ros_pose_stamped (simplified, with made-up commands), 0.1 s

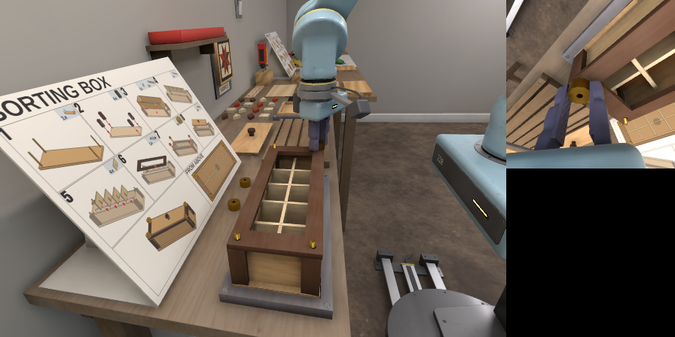R 451 60 86, 0 0 -100, 52 86 0, 22. Base. Camera 443 574 297, 23 -86 -46, -97 -22 -7
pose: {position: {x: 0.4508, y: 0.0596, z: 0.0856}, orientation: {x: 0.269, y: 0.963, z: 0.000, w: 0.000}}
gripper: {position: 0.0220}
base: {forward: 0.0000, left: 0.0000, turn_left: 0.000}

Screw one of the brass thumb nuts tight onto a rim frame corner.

pose: {position: {x: 0.4537, y: 0.0584, z: 0.0846}, orientation: {x: 0.486, y: 0.874, z: 0.004, w: -0.001}}
gripper: {position: 0.0000}
